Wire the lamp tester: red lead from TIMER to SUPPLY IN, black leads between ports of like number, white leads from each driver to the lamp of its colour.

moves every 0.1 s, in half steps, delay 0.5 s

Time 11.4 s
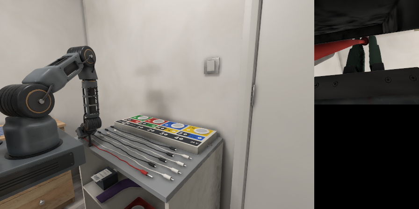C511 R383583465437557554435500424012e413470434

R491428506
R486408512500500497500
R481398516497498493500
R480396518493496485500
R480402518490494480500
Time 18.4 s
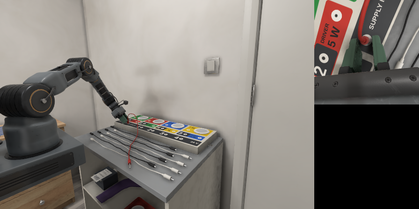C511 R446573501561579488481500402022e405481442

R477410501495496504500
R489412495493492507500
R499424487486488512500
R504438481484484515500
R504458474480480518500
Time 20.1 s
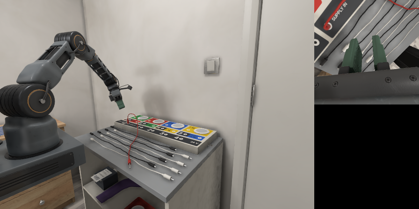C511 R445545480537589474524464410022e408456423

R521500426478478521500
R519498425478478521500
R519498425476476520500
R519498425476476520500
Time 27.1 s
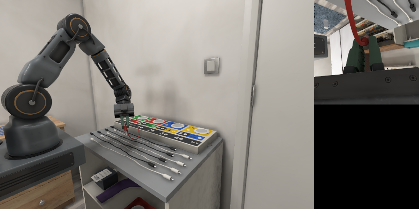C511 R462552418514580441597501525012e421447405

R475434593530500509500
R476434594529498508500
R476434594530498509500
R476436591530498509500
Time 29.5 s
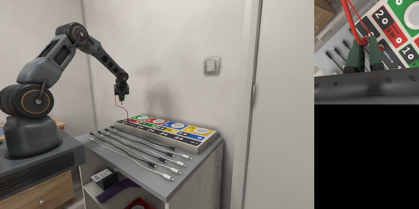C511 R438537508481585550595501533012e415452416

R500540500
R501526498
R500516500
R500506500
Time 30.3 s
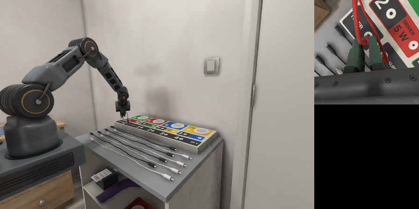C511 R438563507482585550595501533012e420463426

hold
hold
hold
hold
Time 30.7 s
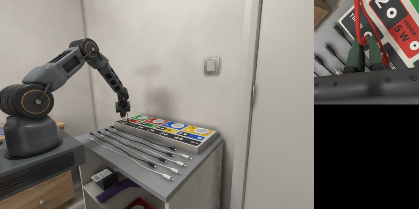C511 R438564507482585550595501533012e420464426

hold
R499502502
R498506503
R499510504499500502500
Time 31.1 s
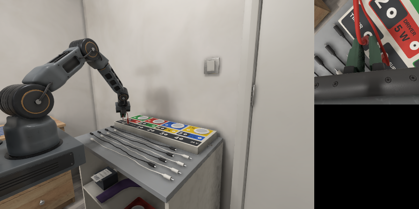C511 R438564507482585550595501532012e420464426

R500510503
R500510500
R500510500
R500516500
R500520500
R501524498
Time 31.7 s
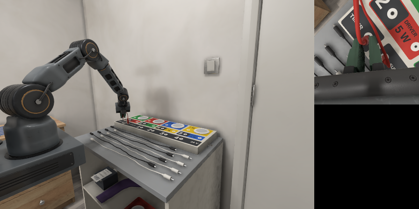C511 R437565508481585550595502532012e420465427

R501524498
R501528498498500499500
R500530497
R500534497
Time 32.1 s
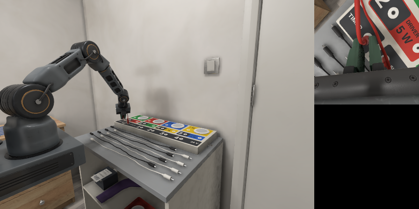C511 R437568508481585550595502533012e421466428

R502538497
R502534497
R502528497
R501530496
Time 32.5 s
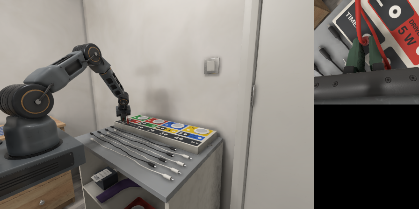C511 R437571508481584551594502533012e422469430

hold
hold
R501512496
R501500496
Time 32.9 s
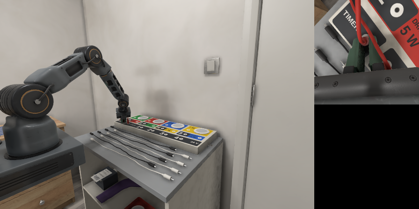C511 R437574508481584551594501533012e422471431

R501496496
hold
R502496497
hold
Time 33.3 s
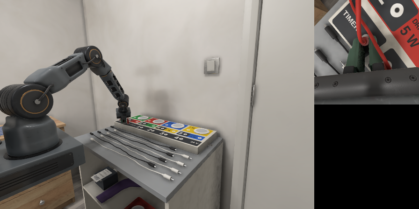C511 R437574508481583552594501533012e422471431

R501496498500500500510
hold
hold
hold
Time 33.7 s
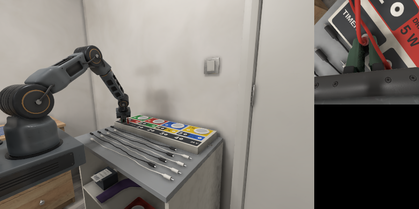C511 R437574508481585550595502533012e422470430

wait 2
R500498497
R503482490
R507462480
R510436473498500499500
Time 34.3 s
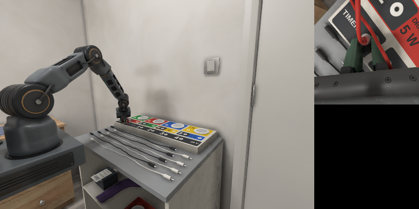C511 R437574508481585550595502533022e422470430

R511418471495498496500
R509412474490496493500
R510418475483494490500
R515430466476494485500
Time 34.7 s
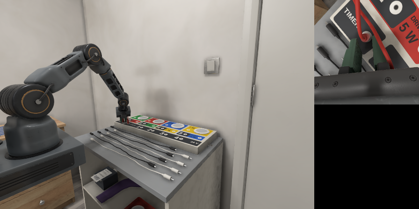C511 R438571507481585550595502533022e422469429

R521444454473492483500
R530468438470492481500
R538488424470492481504
R543500410471492479500
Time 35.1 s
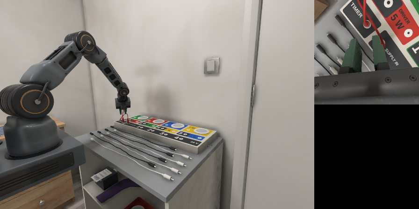C511 R440555501484588545594500534022e419458421

R547502398471490479500
R548502392468490479500
R548502392468492479500
R550502393468492479500
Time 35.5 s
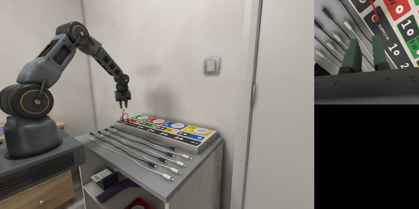C511 R445545490493596526592495540022e416451414

R551502391470490481500
R551500391470490481500
R550500390468492479500
R548500392468492479500
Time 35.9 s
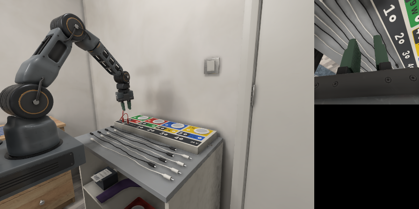C511 R455545469507600506588491547026e415447408

R550498393468490479500
R551498391468490479500
R551498391469492478500
R548498392471492479500
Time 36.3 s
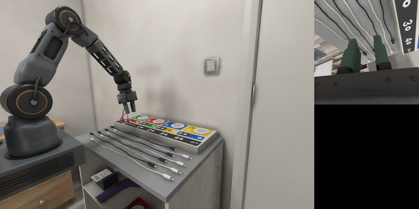C511 R465545447521597486583490555026e415443401

R549498395470492481500
R548500396470492481500
R546506402468490479500
R540526413468490479500
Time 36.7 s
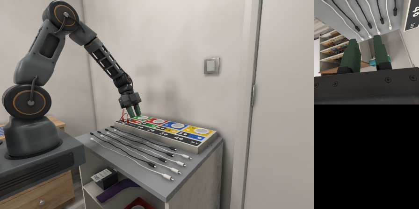C511 R475544424536587467578491562026e416442396

R535552427470492481500
R527582443473492483500
R520600458479494485500
R512604474487496491500
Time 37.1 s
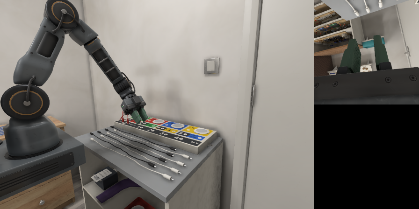C511 R486544402550573453573494568026e419441392

R505598486494498495500
R500576493497498498500
R501550498
R500524500
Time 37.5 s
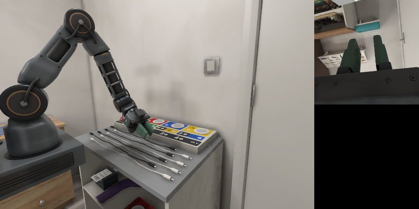C511 R492556388562555444568499573026e431449396

hold
hold
hold
R510506493499500502491
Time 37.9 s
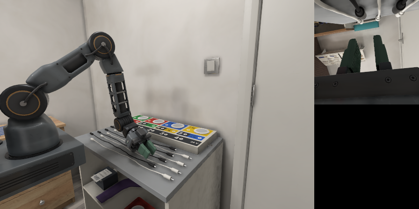C511 R494574386565550442567500575026e446465405

R519514484
R518522486
R509528494
R503526500
R503518500
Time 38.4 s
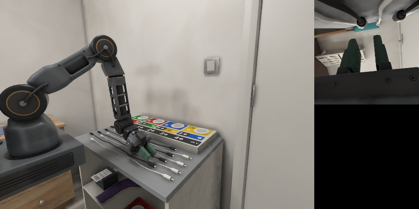C511 R494576386565550443566500575026e448468406

R503508502
R504502505
R503500510
R501500513
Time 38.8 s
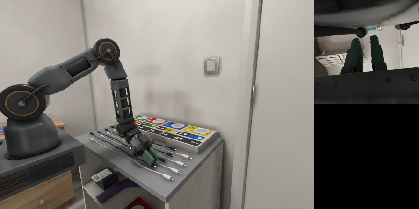C511 R497580383564550442567500575017e451472405

R495500514
R489500512500502500500
R487500511
R490500507
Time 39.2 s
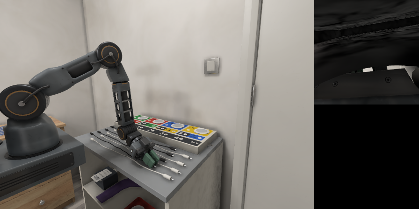C511 R497582384565550442567500575017e453474405

hold
hold
hold
R499500502500498500500
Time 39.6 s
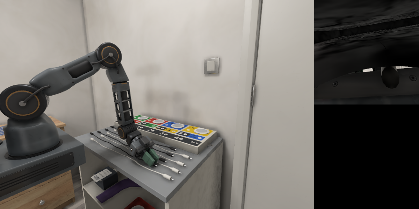C511 R496583386564550442567500574017e451474407

R496500502500496500483
R497500500500496500500
hold
hold
hold
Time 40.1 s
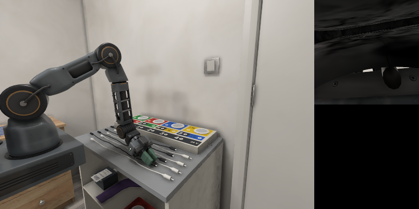C511 R495583387564550442567500574017e451474408

hold
hold
hold
R496478502
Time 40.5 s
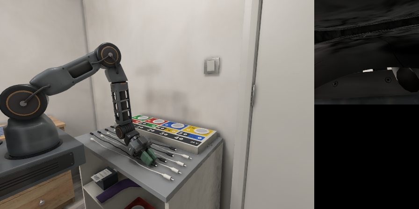C511 R495583387565550443565500576017e451474408

R494452505
R491424509502500501500
R491410513505502504500
R494414523511504508500
R494426533518506513500
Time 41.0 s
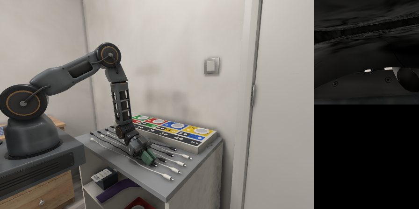C511 R495583387565550443565500576012e451474408

R493432547525508516500
R491432560530510519500
R491440575531510522500
R490454586531508522500
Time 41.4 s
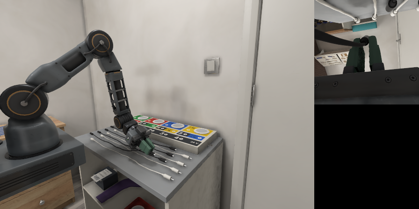C511 R493568389565552444566500576012e442461404

R488472595531508522500
R487488597532510521500
R486500598531510522500
R486504598531510522500
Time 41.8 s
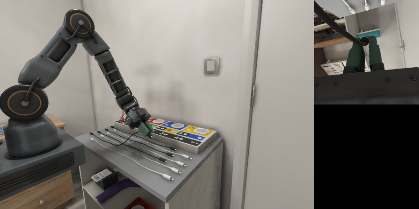C511 R491553398555567451570495571012e429447397

R487504599532510523500
R487506599532510523500
R487506599531510522500
R486504598531510522500
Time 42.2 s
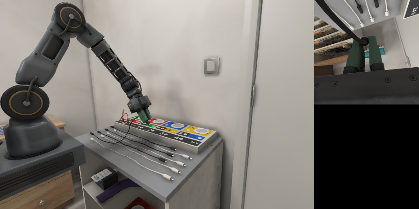C511 R489546417540584465576491565012e423444396

R486504598531510522500
R486504598532510523500
R486504601532510523500
R487504599531512522500
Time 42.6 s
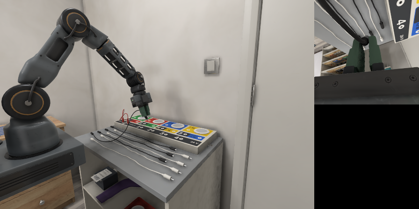C511 R486547438524596483582490557012e425447401

R487504597531512522500
R486502594532510523500
R487502582532510523500
R490506572531510522500
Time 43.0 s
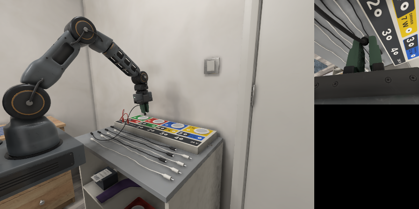C511 R483547459508600504587491549012e429452406

R492526556528510520500
R495550541523508516500
R497580525516506512500
R498598513509504509500
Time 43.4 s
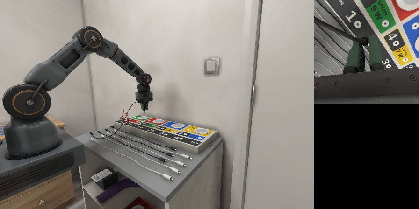C511 R480547480493596526591495541012e432458412

R499588504
R500562500
R500530497
R500512497
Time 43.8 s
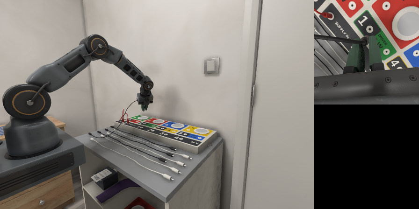C511 R478551493483587546594500534012e436465416

hold
R498502499500500500500
R500500500
hold
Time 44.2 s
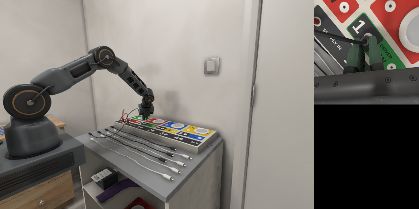C511 R478567495481585550594503533012e441474420

hold
R499504502
R500508503
R500510503
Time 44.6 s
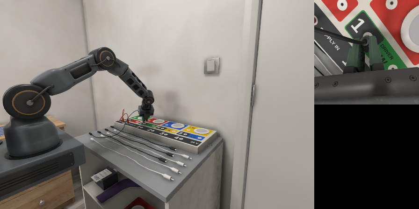C511 R478569494481585550595502533012e441475421

R500510500
R500510500
R500512500
R500516500
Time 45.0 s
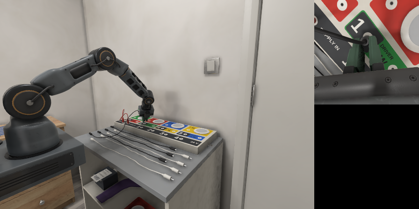C511 R478569495481585550594502533012e441475421

R500520500
R500526500
R500530500
R500530500
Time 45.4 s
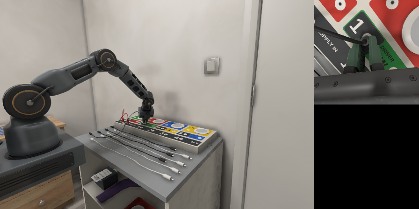C511 R478571495481585550594502533012e442477421

R500530500
hold
R498530499
R501530498
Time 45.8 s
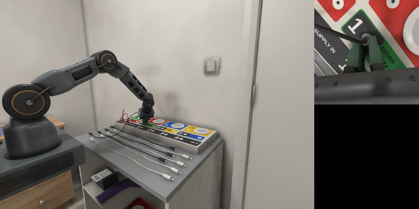C511 R478574495481584551594502533012e442478422

hold
R501526498
R501512498
R501500498
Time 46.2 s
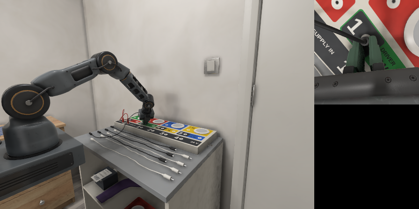C511 R478574495480583552594502533012e443479422

R501496498
hold
hold
R501496498500500500510
hold
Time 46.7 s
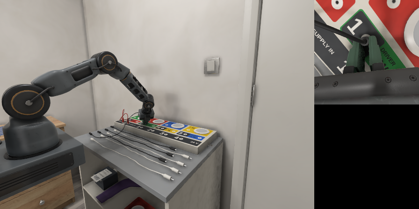C511 R478574495480583551594502533012e443479422

hold
hold
hold
hold
R501490496
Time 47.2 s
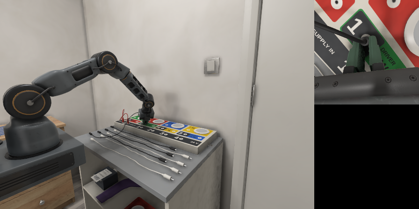C511 R478574495480584550594503533012e442479422

R505472484
R508446476
R508422471499502502500
R506408477496504505500
R499408487494508508500
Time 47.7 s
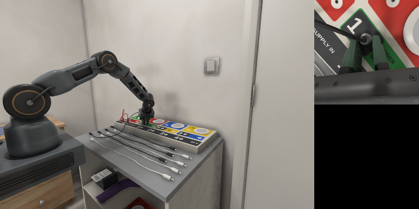C511 R478574495481585550594503533022e442478422

R491422496492512511500
R486440499491516516500
R482460497488520521500
R478482496485524524500
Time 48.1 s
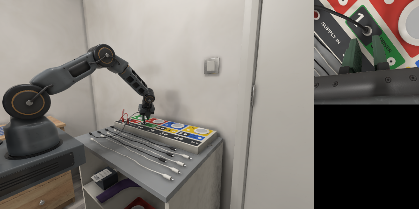C511 R479563491481585550595503532022e441471418

R472496497485526524500
R468502497485528524500
R463502493485528524500
R459500492485526524500
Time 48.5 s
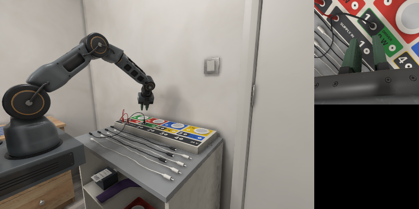C511 R478547489478585547596512524022e437462413

R455500494486526527504
R452500495486526527500
R449500493485526524500
R446498493485526524500
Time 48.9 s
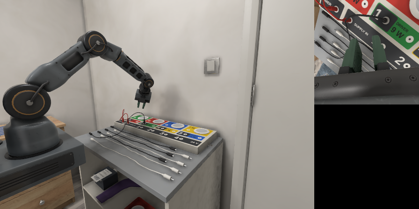C511 R472544488472586542595530503022e435461413

R447498494485526524500
R447500494484526525500
R447500494484526525500
R447500494485526524500
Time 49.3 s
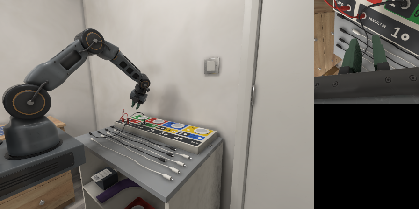C511 R463545487464585539587546481023e432459413

R449498493485526524500
R449498493485526524500
R447498494484526525500
R447500494484526525500
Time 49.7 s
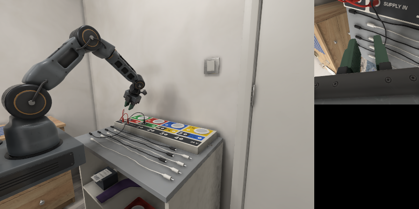C511 R452544485457582538572556459026e428456412

R447498494485526524500
R447498494485526524500
R449498495487528525500
R449500495487528525500
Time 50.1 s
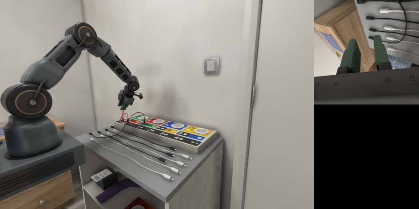C511 R441544484451578538552561440026e425453412

R450498494485526524500
R447498494484526525500
R447498494484526525500
R449500495485526524500
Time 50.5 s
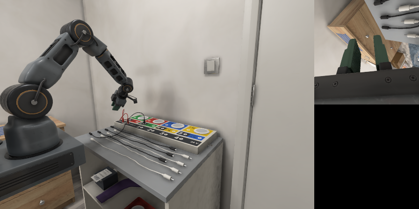C511 R430544483445574539528561425026e421451411

R449498495485526524500
R450498494485526524500
R450498494485526524500
R452498495485526524500
